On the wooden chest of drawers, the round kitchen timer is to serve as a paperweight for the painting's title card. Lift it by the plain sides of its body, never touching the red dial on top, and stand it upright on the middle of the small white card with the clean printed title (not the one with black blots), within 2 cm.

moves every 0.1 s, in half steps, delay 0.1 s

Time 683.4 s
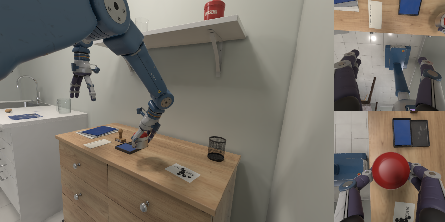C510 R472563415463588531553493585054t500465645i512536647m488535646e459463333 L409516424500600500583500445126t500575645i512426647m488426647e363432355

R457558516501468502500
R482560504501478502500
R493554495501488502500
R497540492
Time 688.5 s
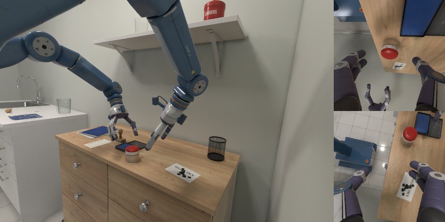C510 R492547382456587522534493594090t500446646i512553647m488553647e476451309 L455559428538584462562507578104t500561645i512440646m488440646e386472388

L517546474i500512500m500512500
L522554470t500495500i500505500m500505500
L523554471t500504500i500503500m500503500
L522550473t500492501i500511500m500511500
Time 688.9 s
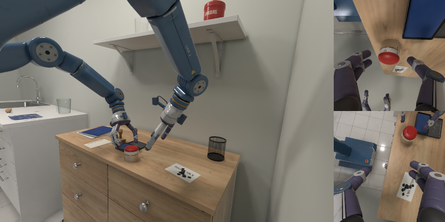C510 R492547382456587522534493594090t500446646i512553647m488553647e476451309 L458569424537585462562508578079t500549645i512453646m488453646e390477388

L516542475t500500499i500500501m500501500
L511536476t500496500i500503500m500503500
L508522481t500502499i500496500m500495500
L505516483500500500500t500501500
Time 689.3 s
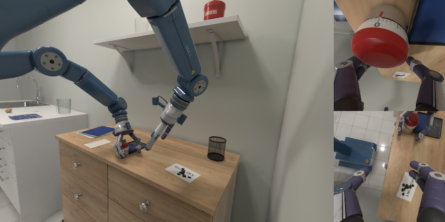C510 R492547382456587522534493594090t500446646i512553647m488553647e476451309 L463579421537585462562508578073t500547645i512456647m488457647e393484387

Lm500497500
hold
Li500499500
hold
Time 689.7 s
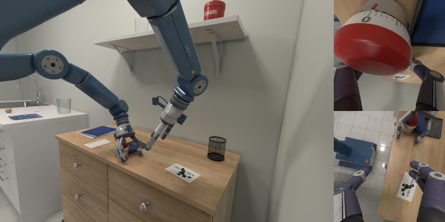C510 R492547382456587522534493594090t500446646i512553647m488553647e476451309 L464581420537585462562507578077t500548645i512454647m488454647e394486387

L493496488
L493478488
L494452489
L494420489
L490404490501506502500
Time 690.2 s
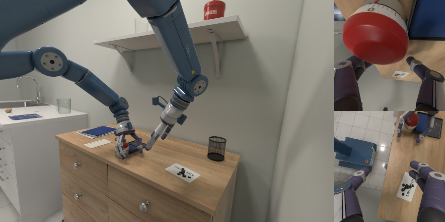C510 R492547383456587522534493594090t500446646i512553647m488553647e476451309 L465576420538585462562507578077t500548645i512454647m488454647e394482386

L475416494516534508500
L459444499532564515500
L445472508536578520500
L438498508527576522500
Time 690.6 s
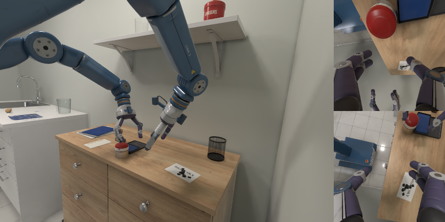C510 R492547382456587522534493594090t500446646i512553647m488553647e476451309 L462560422530589465574502568077t500548645i512454647m488454647e393473382

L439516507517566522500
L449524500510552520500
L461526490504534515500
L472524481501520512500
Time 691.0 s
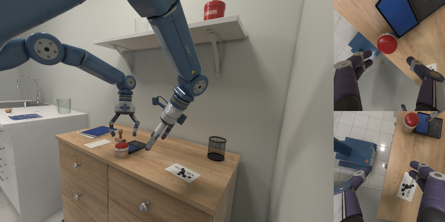C510 R492547382456587522534493594090t500446646i512553647m488553647e476451309 L452558428501598478598504520077t500548645i512454647m488454647e395475381

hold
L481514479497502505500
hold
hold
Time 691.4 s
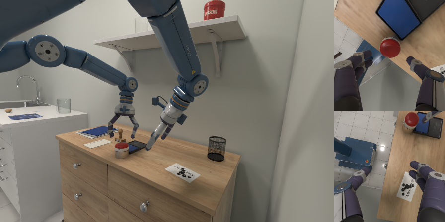C510 R492547382456587522534493594090t500446646i512553647m488553647e476451309 L451559428495598480599507511077t500548645i512454647m488454647e396477380

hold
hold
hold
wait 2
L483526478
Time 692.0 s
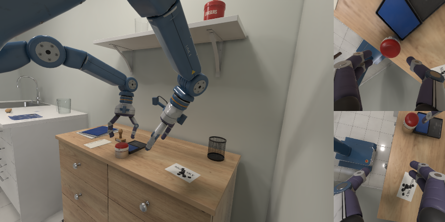C510 R492547382456587522534493594090t500446646i512553647m488553647e476451309 L451560428495598480599507511077t500548645i512454647m488454647e396477381

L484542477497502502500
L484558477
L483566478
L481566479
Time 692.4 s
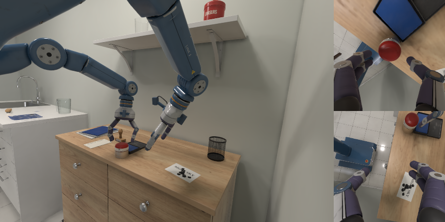C510 R492547382456587522534493594090t500446646i512553647m488553647e476451309 L451565427495598480599507511077t500548645i512454647m488454647e397479381

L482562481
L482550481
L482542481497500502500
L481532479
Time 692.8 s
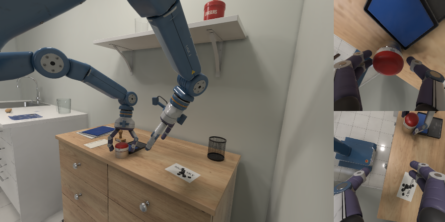C510 R492547382456587522534493594090t500446646i512553647m488553647e476451309 L451577427495598480599507511077t500548645i512454647m488454647e398485383

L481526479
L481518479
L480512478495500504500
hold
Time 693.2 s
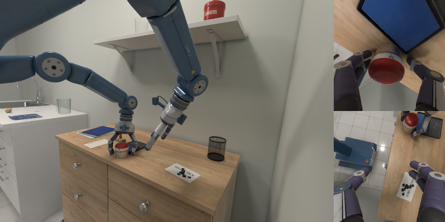C510 R492547382456587522534493594090t500446646i512553647m488553647e476451309 L451581427495598480599507511077t500548645i512454647m488454647e399488383

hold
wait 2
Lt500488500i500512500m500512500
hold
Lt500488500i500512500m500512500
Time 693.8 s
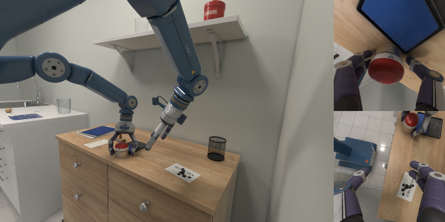C510 R492547382456587522534493594090t500446646i512553647m488553647e476451309 L451580427495598480599507511068t500543646i512458647m488458647e399488384

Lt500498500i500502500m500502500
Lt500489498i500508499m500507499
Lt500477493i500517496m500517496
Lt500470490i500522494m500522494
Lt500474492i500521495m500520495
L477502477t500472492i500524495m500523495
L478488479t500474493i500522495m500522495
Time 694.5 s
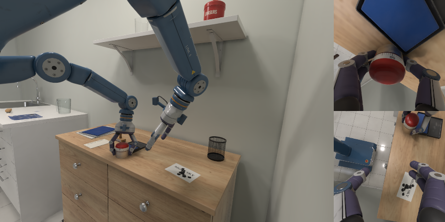C510 R492547382456587522534493594090t500446646i512553647m488553647e476451309 L451581428495598480599507511053t500535645i512464646m488465646e399488384

L475466481t500476494i500521496m500521496
L470446485t500477494i500520496m500519496
L458444492495500504500t500478494i500519496
L447460501t500478495m500518497
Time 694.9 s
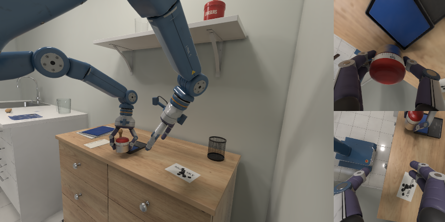C510 R492547383456587522534493594090t500446646i512553647m488553647e476451309 L451572429496598481599507511054t500535645i512465646m488465646e397483383

L449484500495500504500i500518497
L464502490t500479495m500517497
hold
hold
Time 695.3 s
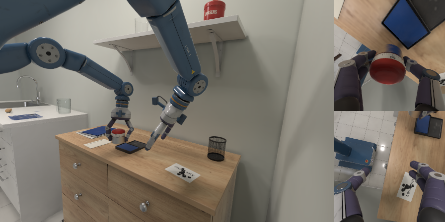C510 R492547383456587522534493594090t500446646i512553647m488553647e476451309 L445565432496598480599506511054t500536645i512465647m488465646e394477384

Li500517497
L473506488495498504500
L455502505497492502500
L435498524497486502500t500480496m500516497
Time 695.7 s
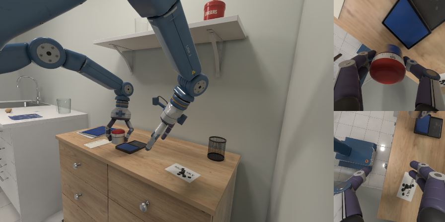C510 R492547382456587522534493594090t500446646i512553647m488553647e476451309 L445565433495598480599507511054t500536645i512465647m488465646e394477384

L419498536497480502500
L408498542497478502500
L402500547497476502500
L402502550497476502500
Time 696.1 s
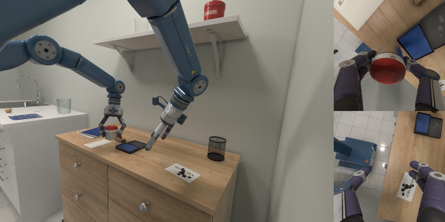C510 R492547382456587522534493594090t500446646i512553647m488553647e476451309 L432564443499598480597506524054t500536645i512465647m488465646e385474390

L399506549497474502500
L408518542497476502500
L418536532497478505500
L440554514497482505500
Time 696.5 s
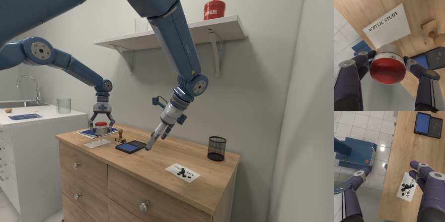C510 R492547382456587522534493594090t500446646i512553647m488553647e476451309 L414564457503598479591506541054t500536645i512465647m488465646e373475399

L465566497497484502500
L483566485497490502500
L490556477
L490542475
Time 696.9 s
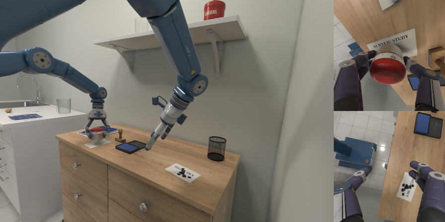C510 R492547383456587522534493594090t500446646i512553647m488553647e476451309 L407574462504598479586507551054t500536645i512465647m488465646e369483403

L487528474
L487518474
hold
hold
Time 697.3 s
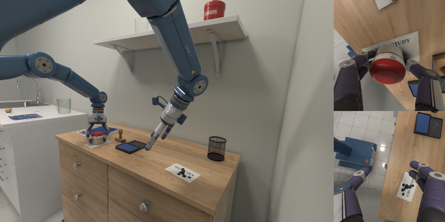C510 R492547382456587522534493594090t500446646i512553647m488553647e476450309 L407580462504598480586507551054t500536645i512465647m488465646e370486404

hold
Lt500490498i500508499m500508499
L486514473t500501500i500501500m500501500
Lt500502500i500498500m500498500
Lt500504500i500496500m500496500
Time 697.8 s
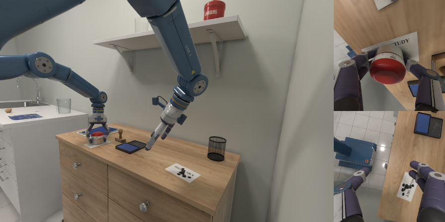C510 R492547382456587522534493594090t500446646i512553647m488553647e476451309 L408580462504598480586506551055t500536645i512465647m488465647e370486404

Lt500510500i500490500m500490500
Lt500518500i500482500m500481500
Lt500514500i500486500m500485500
Lt500510500m500491500
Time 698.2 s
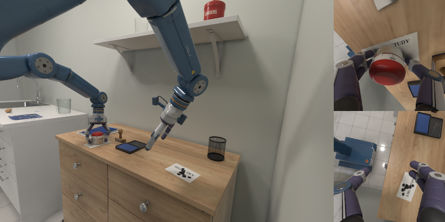C510 R492547383456587522534493594090t500446646i512553647m488553647e476451309 L408580462504598480586507551073t500546646i512455647m488456647e370487404

Lt500502500m500498500
hold
L486500473
L486480473
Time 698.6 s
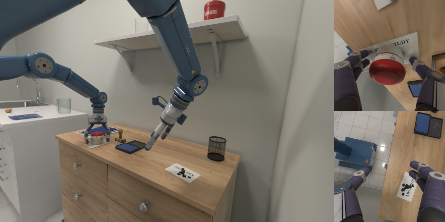C510 R492547382456587522534493594090t500446646i512553647m488553647e476451309 L407580462504598480586507551090t500554646i512447647m488447647e370487404

L486454473
L486432473
L484416470497500502500
L481404466
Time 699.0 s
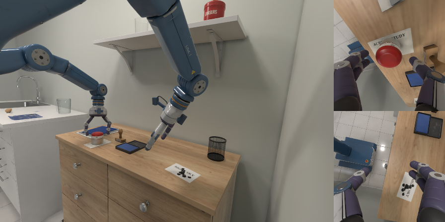C510 R492547382456587522534493594090t500446646i512553647m488553647e476451309 L408567462505598481586506551090t500554646i512447647m488447647e369480402

L478408459498500501500
L473424450
L469448445
L472470451
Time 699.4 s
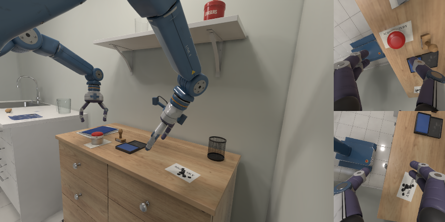C510 R492547382456587522534493594090t500446646i512553647m488553647e476451309 L404548456505598482586505551090t500554646i512447647m488447647e364463396

L481484466
L490490485
hold
hold
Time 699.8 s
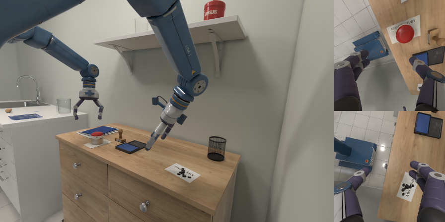C510 R492547382456587522534493594090t500446646i512553647m488553647e476451309 L401545450504598481586506551090t500554646i512447647m488447647e360456392

hold
hold
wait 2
L496498498
hold
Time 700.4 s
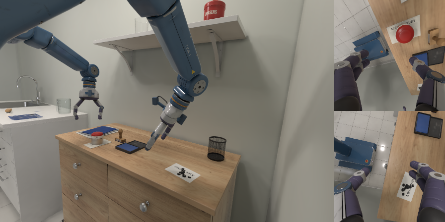C510 R492547382456587522534493594090t500446646i512553647m488553647e476451309 L401545451504598480586507551090t500554646i512447647m488447647e360456392

hold
hold
hold
hold
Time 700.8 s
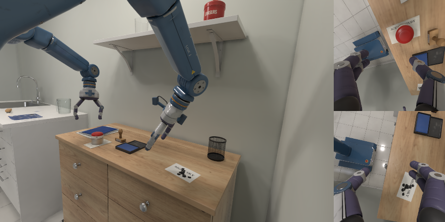C510 R492547382456587522534493594090t500446646i512553647m488553647e476451309 L401545451504598480586507551090t500554646i512447647m488447647e360456392

hold
hold
hold
hold
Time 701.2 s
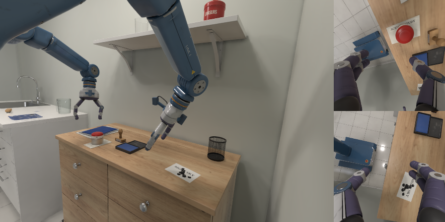C510 R492547382456587522534493594090t500446646i512553647m488553647e476451309 L401545451504598480586507551090t500554646i512447647m488447647e360456392

done
